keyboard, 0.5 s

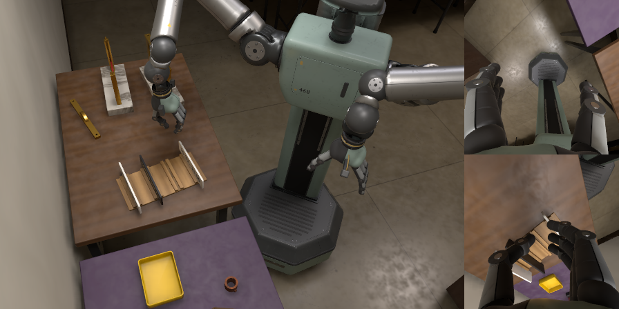R -155 1046 962, 13 99 -1, 99 -13 -10, 20, tips 0 -20 145, 23 18 147, 0 18 146, -23 18 146. L 341 914 672, 0 100 0, -93 0 36, 126, tips 0 76 145, 23 -74 147, 0 -74 147, -23 -74 147. Base. Camera 1195, 4 78 63, 100 -5 0

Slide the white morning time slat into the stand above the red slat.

R> d45 f22 s56 q20 x1
